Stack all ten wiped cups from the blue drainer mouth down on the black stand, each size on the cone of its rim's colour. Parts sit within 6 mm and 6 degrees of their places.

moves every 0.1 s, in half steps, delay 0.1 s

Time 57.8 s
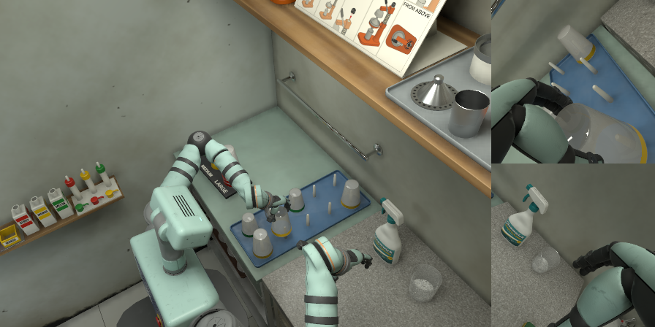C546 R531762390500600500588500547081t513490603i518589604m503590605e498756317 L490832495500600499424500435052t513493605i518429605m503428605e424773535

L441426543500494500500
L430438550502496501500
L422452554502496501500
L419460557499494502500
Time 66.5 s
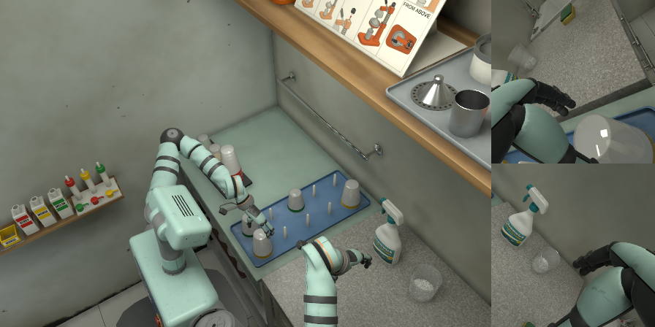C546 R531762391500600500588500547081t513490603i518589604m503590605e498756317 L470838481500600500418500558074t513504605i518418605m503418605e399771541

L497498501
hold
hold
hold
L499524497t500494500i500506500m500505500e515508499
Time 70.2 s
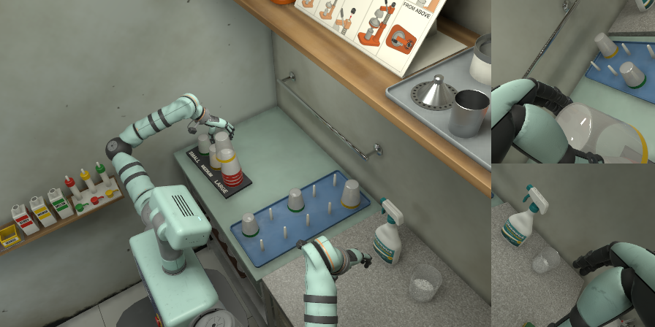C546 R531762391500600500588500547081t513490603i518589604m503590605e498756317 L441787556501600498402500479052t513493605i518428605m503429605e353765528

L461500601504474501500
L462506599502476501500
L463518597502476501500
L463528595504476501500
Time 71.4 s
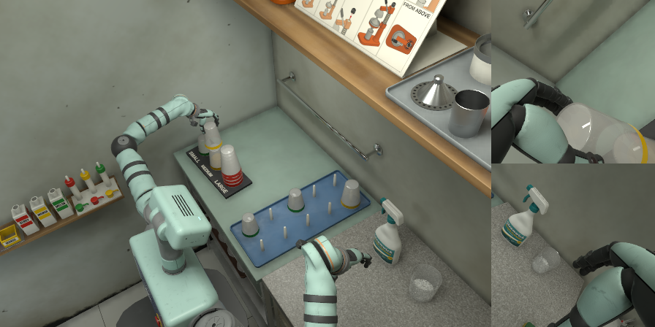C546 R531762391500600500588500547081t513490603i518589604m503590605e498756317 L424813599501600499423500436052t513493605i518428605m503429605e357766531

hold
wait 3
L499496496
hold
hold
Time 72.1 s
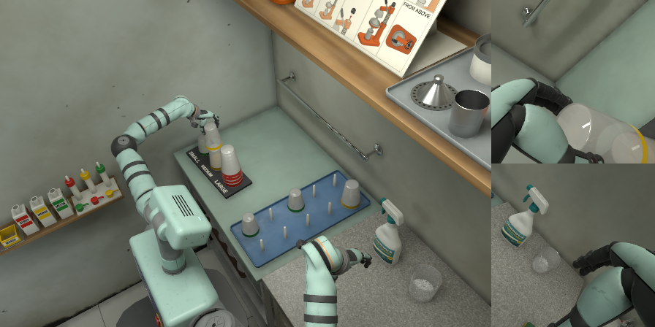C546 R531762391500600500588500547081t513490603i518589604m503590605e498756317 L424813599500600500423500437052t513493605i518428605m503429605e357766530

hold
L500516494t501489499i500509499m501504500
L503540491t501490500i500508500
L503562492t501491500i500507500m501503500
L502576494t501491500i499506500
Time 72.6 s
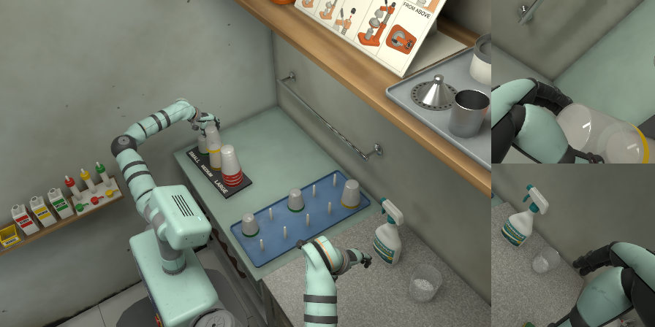C546 R531762391500600500588500547081t513490603i518589604m503590605e498756317 L425818598500600500423500437052t513494605i518429605m504429605e357766531

L499576496t501491500m500502500
L497566497t501492500
L499546497i500505500
L499526497
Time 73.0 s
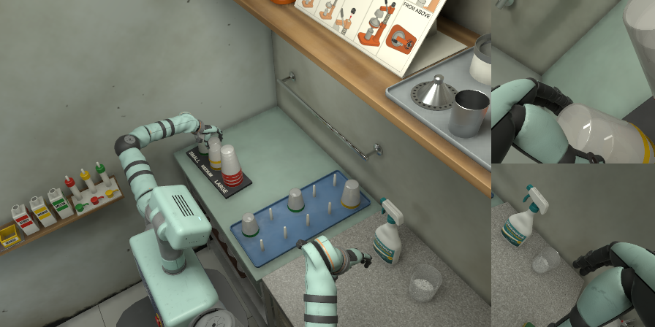C546 R531762391500600500588500547081t513490603i518589604m503590605e498756317 L425835598500600500423500437053t513494605i517429605m504429605e360767532

L499512496t500492500
L499500496
hold
hold
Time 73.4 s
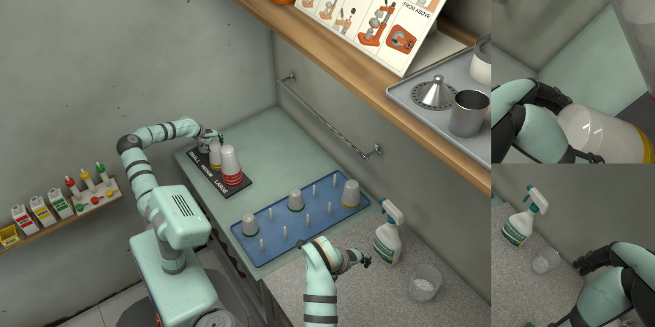C546 R531762391500600500588500547081t513490603i518589604m503590605e498756317 L425839598501600500423500436053t513494605i518428605m503429606e361768533

Lt501494500i500504500m500502500
L499494497t500498500i500501500m500501500
L499490497t500501500i500499500m500499500
L499484497t500501500i500499500
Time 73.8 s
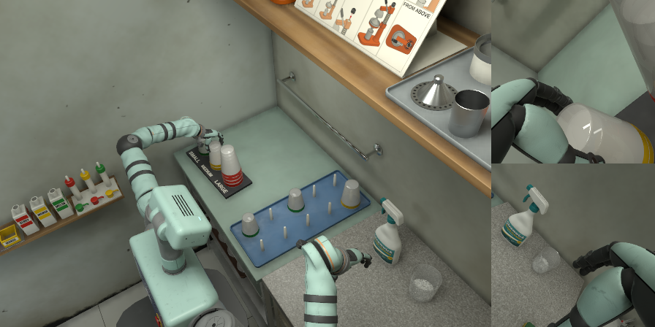C546 R531762391500600500588500547081t513490603i518589604m503590605e498756317 L425839598501600500423500437054t513494605i518428605m503428606e361768533

L501468496t500502500i500498500m500498500
L504448495503500499500t500502500i500497500m500497500
L511426491503502497500t500506500i500494500m500493500
L522412486502502494500t500507500i500492500m500491500
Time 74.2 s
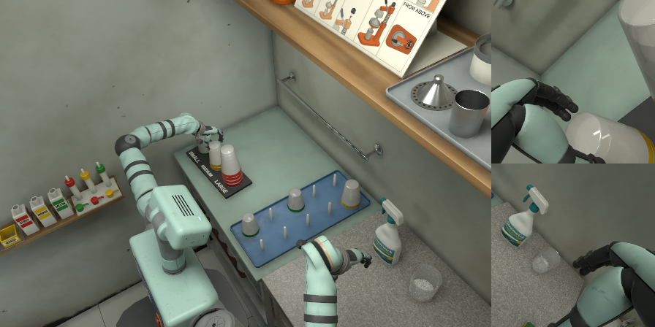C546 R531762391500600500588500547081t513490603i518589604m503590605e498756317 L426833597501600500423501437058t513496605i518426606m503427606e359767532

L540412476502502494500t500506500
L558422467502504494500
L572438461504504495500
L583454456
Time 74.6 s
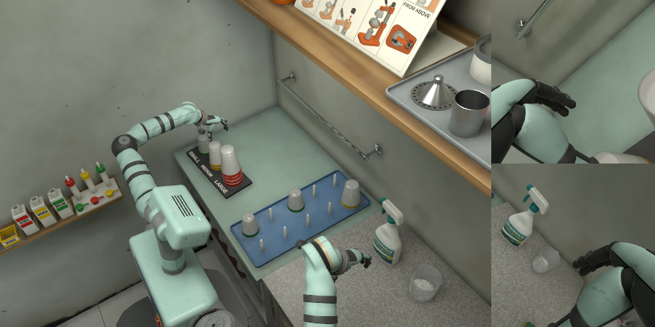C546 R531762391500600500588500547081t513490603i518589604m503590605e498756317 L434815593505600502421505438073t513503605i518418605m503418606e358765531

L590470453502502494500
L593482451502504494500
L593490451504504495500
L591496449504504495500
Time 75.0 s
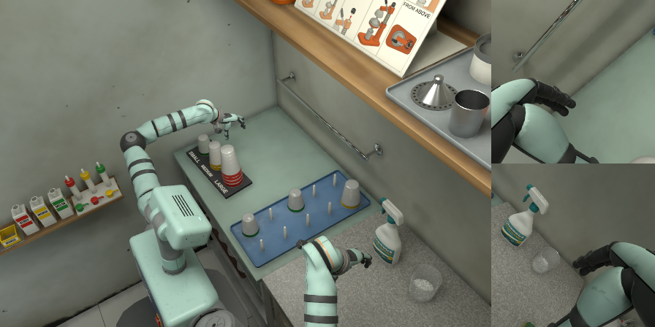C546 R531762391500600500588500547081t513490603i518589604m503590605e498756317 L457808583508600504420509440074t513504605i518418605m503418606e369766536

L591502449502504494500
L593506451503502492500e567500514
L593508451504502493500e570500511
L591510451504504495500e575504509
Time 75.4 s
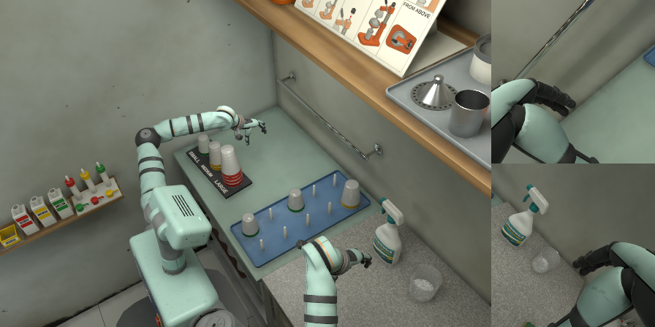C546 R531762391500600500588500547081t513490603i518589604m503590605e498756317 L475809574512599506420513442074t513504605i518418605m503418606e380766539

L591516451504504495500e578508506
L591518451504504495500
L589518450504504495500
L588518452504502495500
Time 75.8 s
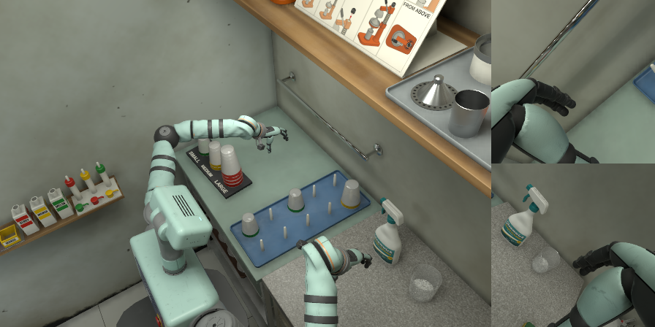C546 R531762391500600500588500547081t513490603i518589604m503590605e498756317 L496813563515599508418517445074t513504605i518418605m503418606e397767540

L590520453503502492500
L590522453504504493500
L588524454504504495500
L588524454504502495500
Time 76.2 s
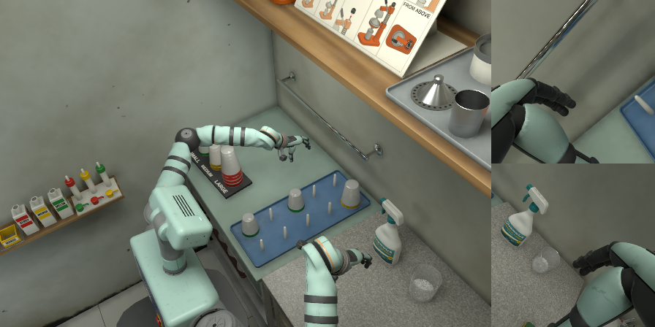C546 R531762391500600500588500547081t513490603i518589604m503590605e498756317 L517818553519598510418521447074t513504605i518418605m503418606e415771538

L588526454504502495500e586524460
L588526454504504493500e584524453
L587526456504504493500
L585530455504502495500
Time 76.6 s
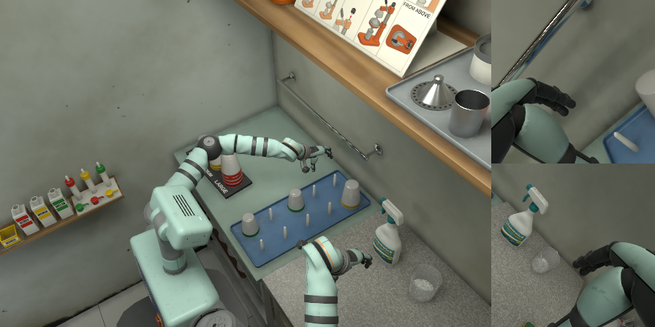C546 R531762391500600500588500547081t513490603i518589604m503590605e498756317 L538824543522597512417525450074t513504605i518418605m503418606e434777530

L583530456504502495500
L577530461504502495500
L561528470504502495500
L539522479504502495500
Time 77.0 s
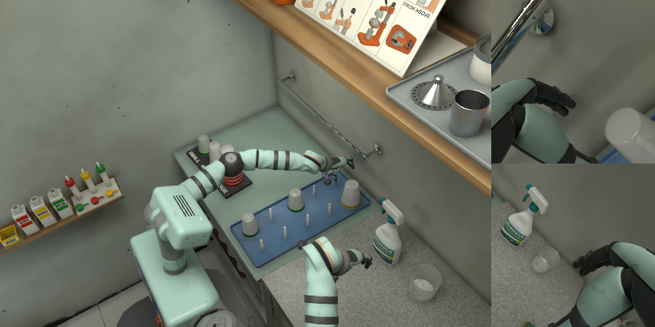C546 R532762391500600500588500547081t513490603i518589604m503590605e498756317 L557831534525596514417529452074t513504605i518418605m503418606e452786514

L515510493
L500502500
hold
hold
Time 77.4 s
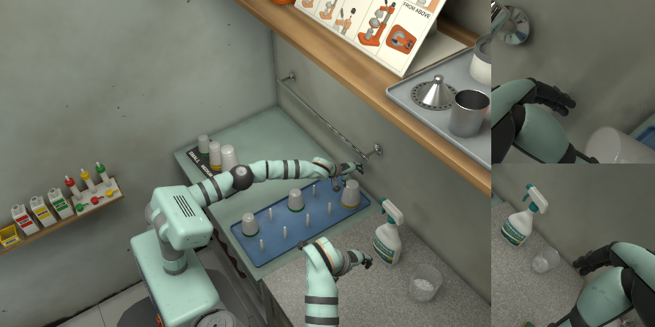C546 R532762390500600500588500547081t513490603i518589604m503590605e498756317 L563835531527595515417531453074t513504605i518418605m503418606e458790505

hold
hold
L493496502
L491496501
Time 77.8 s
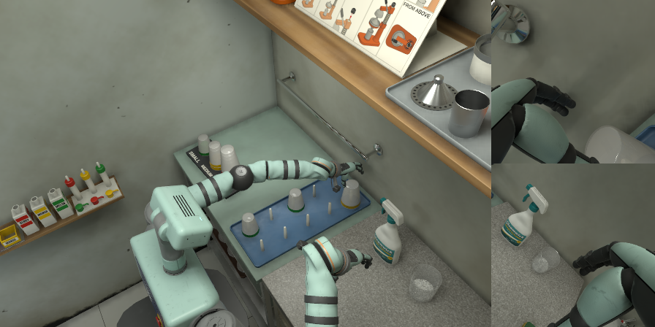C546 R532762390500600500588500547081t513490603i518589604m503590605e498756317 L563835531527595515417531453074t513504605i518418605m503418606e458791505

L489496501
L491496501
hold
hold
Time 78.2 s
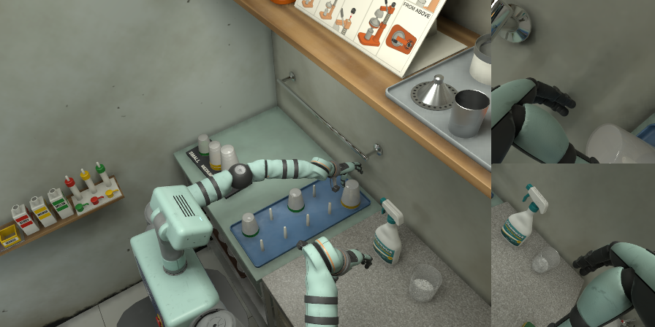C546 R531762390500600500588500547081t513490603i518589604m503590605e498756317 L562835532527595515417531453074t513504605i518418605m503418606e457790507

L497534497t500496500i500504500m500504500
L499566496t500490500i500510500m500510500
L498560499t500489500i500511500m500511500
L494536498t500490500i500511500m500512500
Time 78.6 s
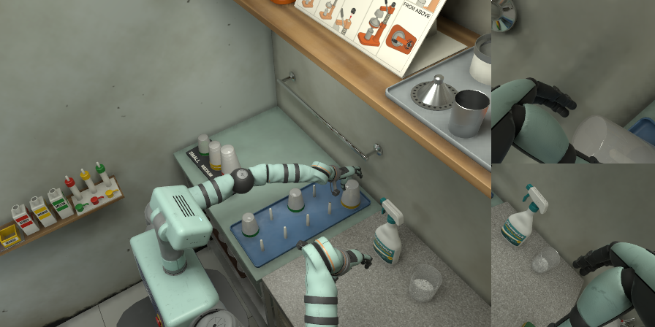C546 R531762390500600500588500547081t513490603i518589604m503590605e498756317 L563844531527595515417531453061t513498605i518424606m503424606e459797501

L492514497t500498500i500501500m500505500
Lt500498500i500502500m500501499
Lt500492500i500505500m501502499
Lt500486500i499509500m501504499
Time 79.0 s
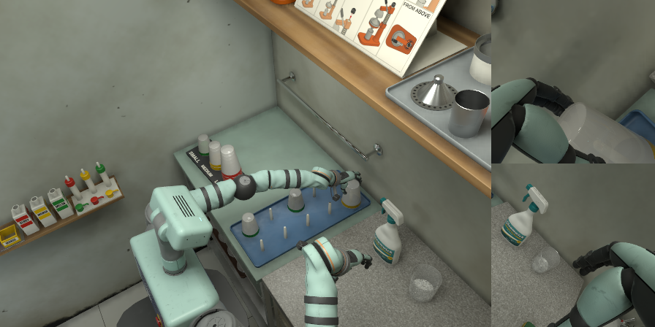C546 R531762390500600500588500547081t513490603i518589604m503590605e498756317 L563847531527595515417531453057t513496605i518426605m503427606e460798501

hold
Lt501487499i499510499m500506499
L494496500
L490474503500498500500
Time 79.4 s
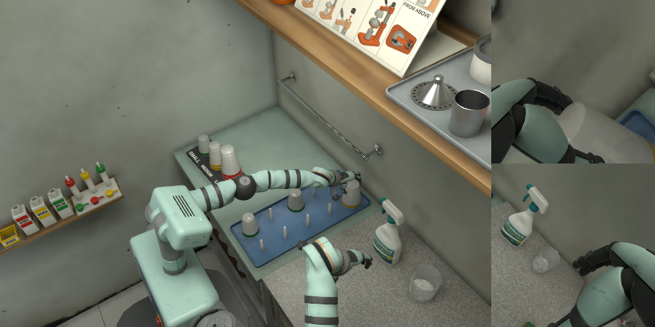C546 R531762390500600500588500547081t513490603i518589604m503590605e498756317 L563847531527595515417531453055t513494605i518427605m503427605e460798501

L487448506500496500500
L483428507500496500500t501485499i500510500m500506500e481448536
L474418508500494500500
L456416517500492500500
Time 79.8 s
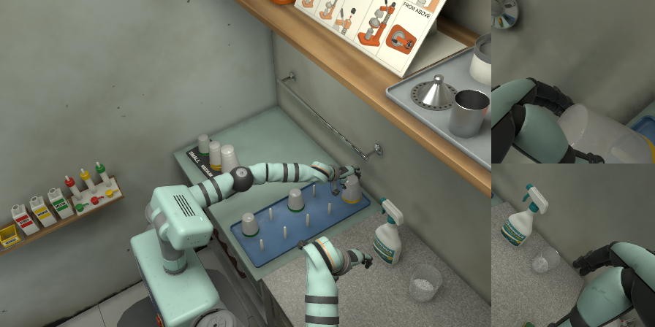C546 R532762391499600500588500547081t513490603i518589604m503590605e498756317 L561838532526595516418531451053t513494604i518428605m503429605e457791507

L440420526498492499500
L426428536498492499500
L419440540500492500500
L414448542500492500500
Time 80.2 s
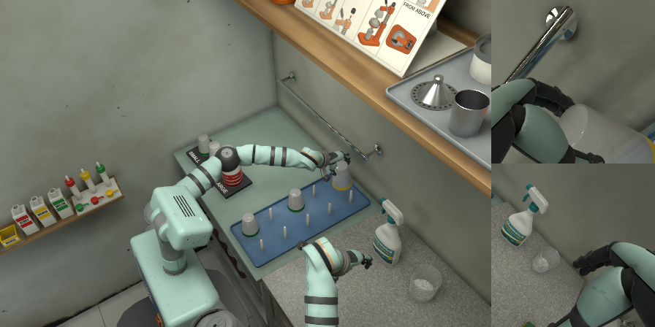C546 R531762390499600500588500547081t513490603i518589604m503590605e498756317 L550822537526595517422531446053t513494605i518429605m503429605e445778521

L411452544499492502500e425458546
L411454544499492502500
L411456544499492502500
L409460543499492502500
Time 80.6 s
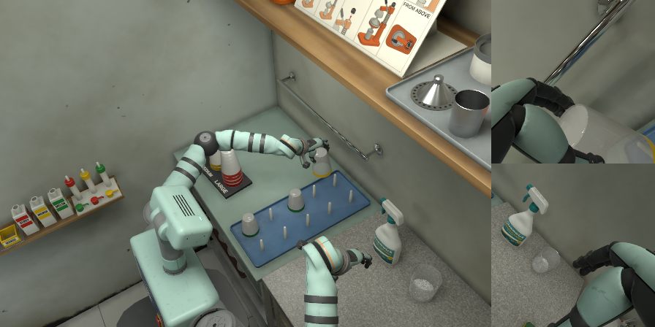C546 R531762391500600500588500547081t513490603i518589604m503590605e498756317 L531811547525595519425532442053t513494605i518429605m503429605e428769532

L409460545499492502500
L410462545498492499500
L410462545500492500500
L409464545499490502500
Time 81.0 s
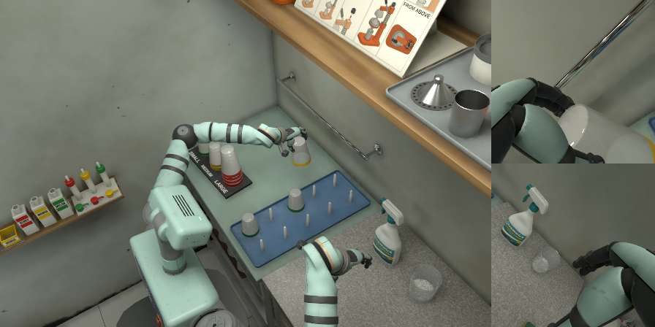C546 R531762391499600500588500547081t513490603i518589604m503590605e498756317 L509802557524595521429532437053t513494605i518429605m503429605e405764538

L409464545499490502500
L409464545499492502500
L409464545500492500500
L409466545500492500500
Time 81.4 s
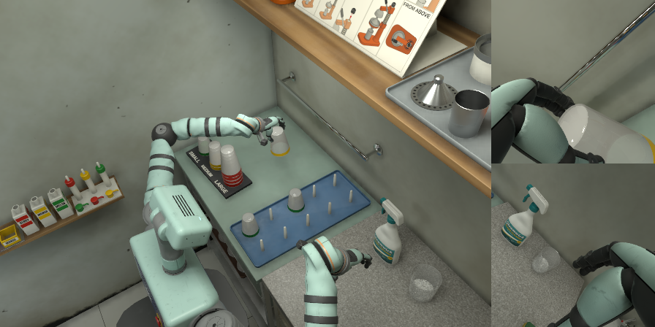C546 R531762391500600500588500547081t513490603i518589604m503590605e498756317 L489795567522595522434531432053t513494605i518429605m503429605e386763539

L409470545499492502500
L409472545499492502500
L409472545500492500500
L407476544500490500500
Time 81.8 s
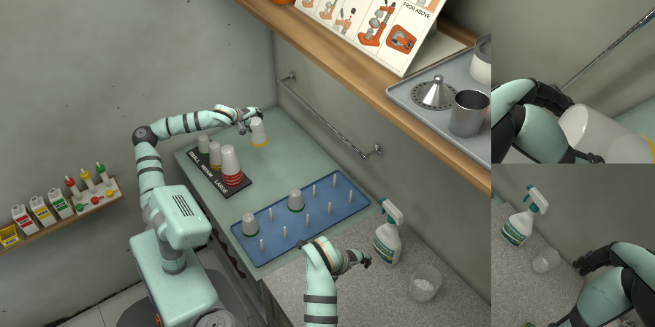C546 R531762391500600500588500547081t513490603i518589604m503590605e498756317 L469789577521595523438531428053t513494605i518429605m503429605e370763535

L407480544500490500500
L407484544500492500500
L406490546499492502500
L407500544499492502500e453512477
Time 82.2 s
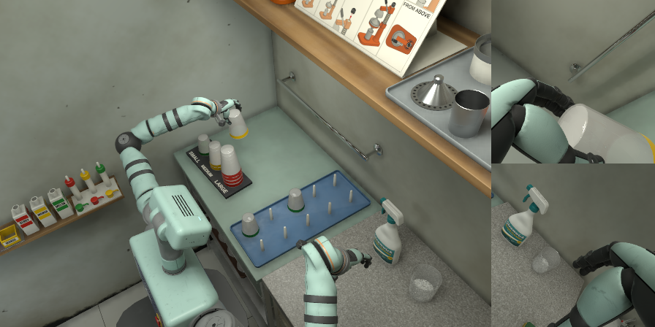C546 R531762391500600500588500547081t513490603i518589604m503590605e498756317 L451786586520595524442531425053t513494605i518429605m503429605e360764531

L409512543500492500500e455516478
L421530539502492501500
L435548530502492501500
L453560520500492500500
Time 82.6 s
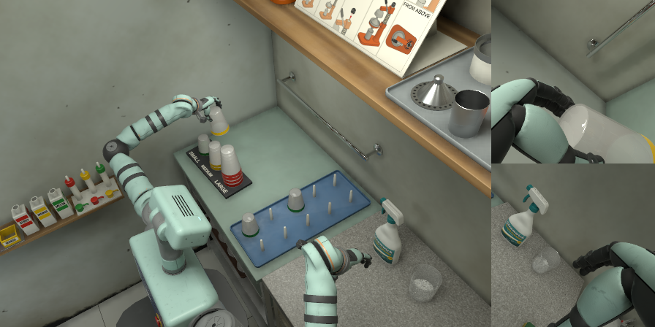C546 R531762391500600500588500547081t513490603i518589604m503590605e498756317 L430791596518595526447531421053t513494605i518429605m503429605e348767525

L471566511500492500500
L484564505499494502500
L491556501500496500500
L496532499
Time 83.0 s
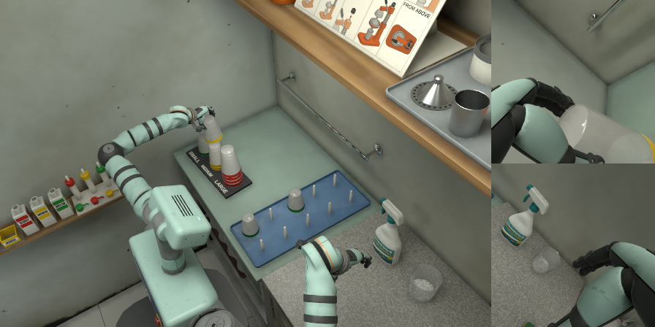C546 R531762391500600500588500547081t513490603i518589604m503590605e498756317 L424804599516595526451531419053t513494605i518429605m503429605e346767524

L497508497500498500500
hold
L499494497
L501494498499500502500
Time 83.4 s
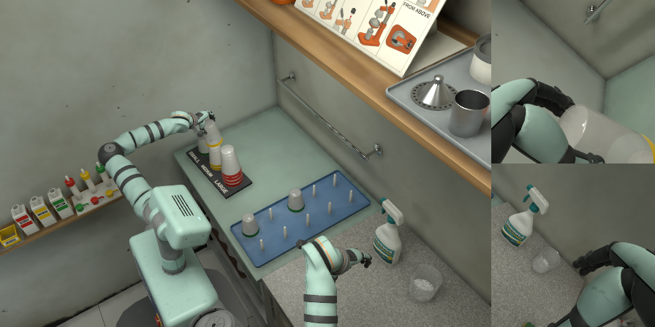C546 R531762391500600500588500547081t513490603i518589604m503590605e498756317 L424809599516595526452531418053t513494605i518429605m503429605e346767524

L502488494496500507500
L506484489492500510500
L505486491494500506500
hold
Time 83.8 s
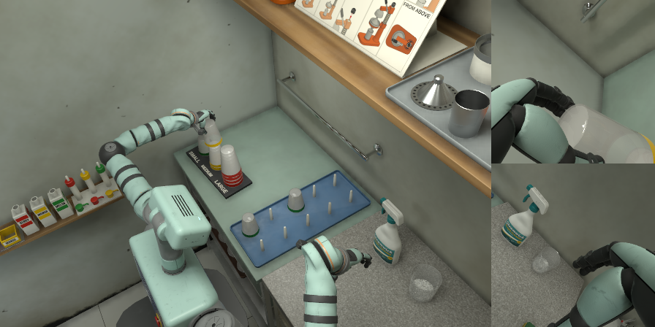C546 R531762391500600500588500547081t513490603i518589604m503590605e498756317 L424807598511597523451525417053t513494605i518429605m503429605e348766525

hold
hold
hold
hold
L501496496
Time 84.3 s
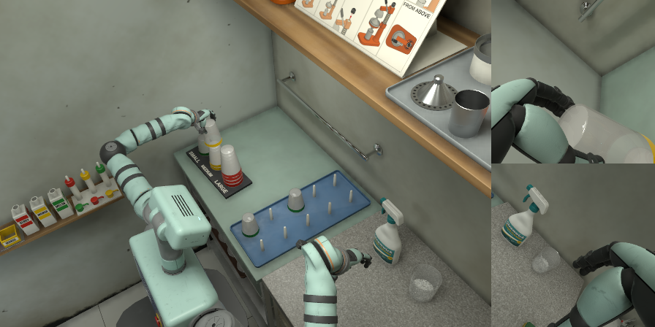C546 R531762391500600500588500547081t513490603i518589604m503590605e498756317 L424807598511597522451525417053t513494605i518429605m503429605e348766525

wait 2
L499496497
hold
L499500497t502486499i498508499m501505499
L499520497t502488500i498507500
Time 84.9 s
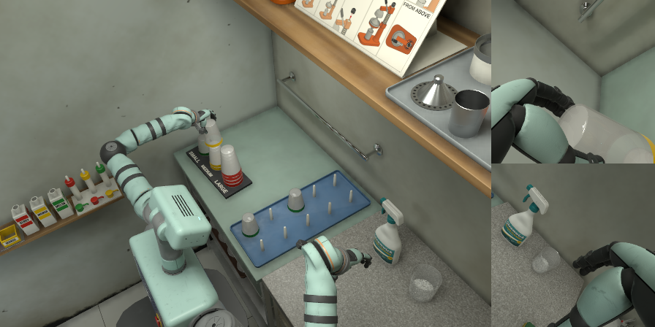C546 R531762391500600500588500547081t513490603i518589604m503590605e498756317 L425807598511597522451525417053t513494605i518429605m503429605e348766525

L499542497t501489500m501504500
L499564497t500490500i499506500
L499580497m501503500
L499580497t499491500i500505500
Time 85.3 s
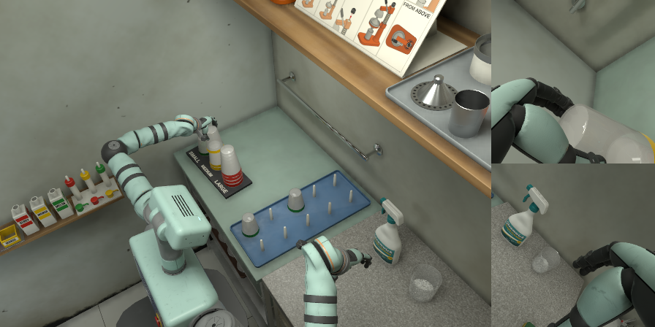C546 R531762391500600500588500547081t513490603i518589604m503590605e498756317 L425819598511597522451525417053t514495605i517429605m503429606e349766526

L497570497
L497550497
L499530497t500491500
L499512496
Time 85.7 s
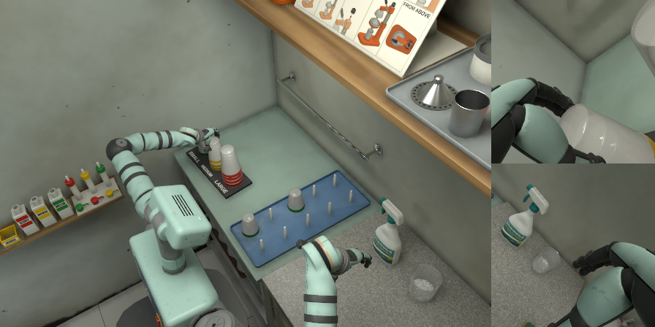C546 R531762391500600500588500547081t513490603i518589604m503590605e498756317 L425833598511597522451525417054t513495605i517429605m504429606e353767528

hold
L498500499t500492500
hold
hold
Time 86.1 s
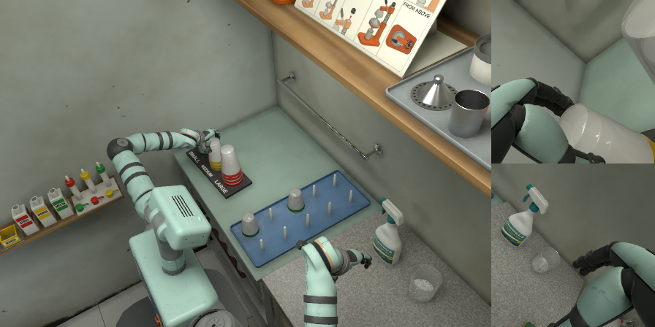C546 R531762391500600500588500547081t513490603i518589604m503590605e498756317 L425834597511597522451525417054t513495605i517428605m504428605e354767529

Lt500495500i500503500m500502500
L498496499t500499500i500501500m500501500
L498492499t500501500i500499500m500499500
L498486499500502500500t500501500i500499500m500499500
L499468496499506502500t500502500i500498500m500498500e487504494
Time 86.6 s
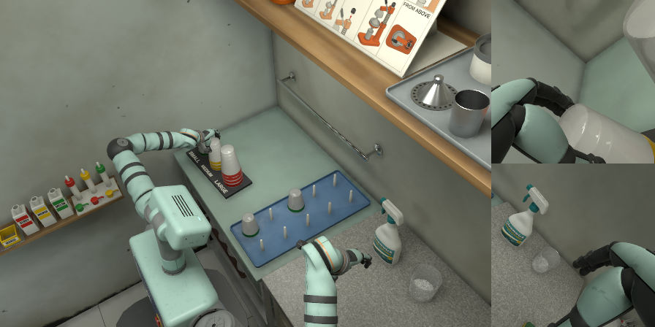C546 R531762391500600500588500547081t513490603i518589604m503590605e498756317 L425834597511597522451524417056t513496605i518427605m503428606e353767529

L501448490499512504500t500502500i500497500m500497500
L507432475498520506500t500505500i500494500m500493500
L512424458497524508500
L522432436497526508500i500496500
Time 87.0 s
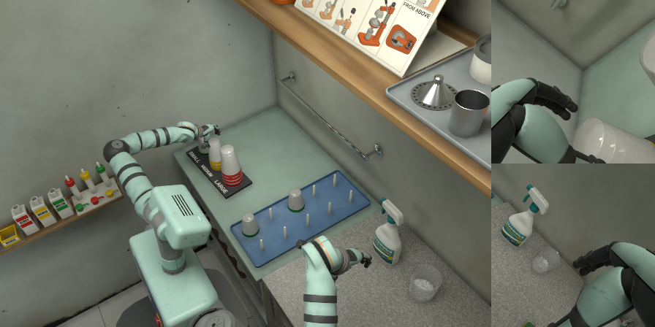C546 R531762391500600500588500547081t513490603i518589604m503590605e498756317 L426824595510597520443522421062t513499605i518424606m503424606e350767526

L529448415497528508500
L533466403497530508500
L535482398496530507500e492504493
L538498397496530507500e498506499
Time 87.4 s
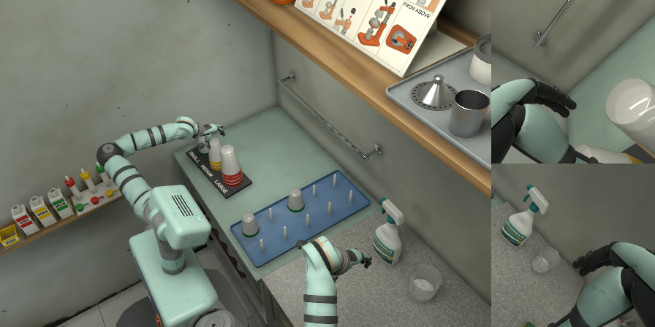C546 R531762391500600500588500547081t513490603i518589604m503590605e498756317 L432813578508598517426517435069t513502605i518420606m503420606e345766522

L536508396496530507500e503502503
L535516398494530506500e508498507
L535524398494532506500e515498512
L534532400494532506500
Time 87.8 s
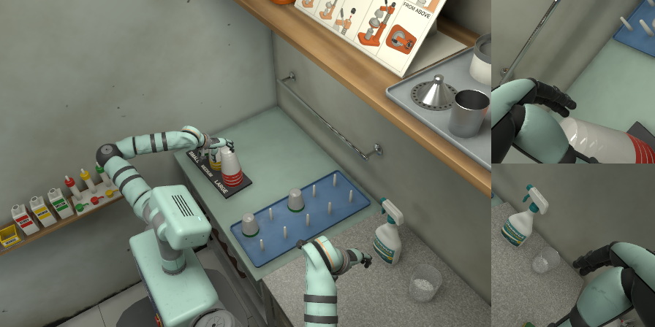C546 R531762391500600500588500547081t513490603i518589604m503590605e498756317 L441816553506599512411510455069t513502605i518420605m503420606e346766523

L534536402494530506500
L534540402494530504500
L533542403492530504500
L532546407492530504500
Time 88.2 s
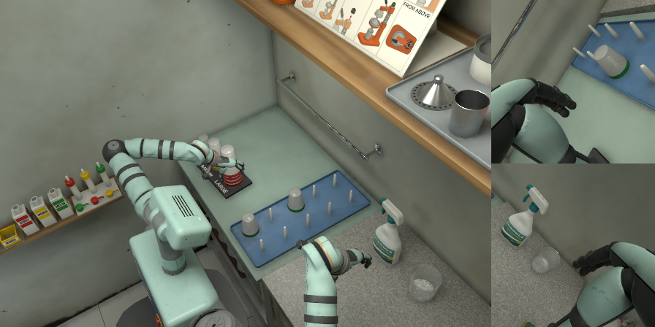C546 R531762391500600500588500547081t513490603i518589604m503590605e498756317 L448823535504600508404506474069t513502605i518420605m503420606e351766527

L531550409494530504500
L530552413494530504500
L525552422493528502500
L518546441493522502500
